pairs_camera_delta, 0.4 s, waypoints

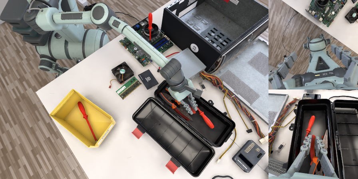R 254 84 683, 52 64 57, -77 64 -3, 13. L -143 -562 710, 5 38 92, -9 92 -37, 116. Camera 764, -5 -38 -92

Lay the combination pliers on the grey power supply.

R: position x=-7 y=+2 z=-12 rotation rx=+10.7 ry=+8.9 rz=-4.3 grip=-13 | L: position x=+0 y=+0 z=+0
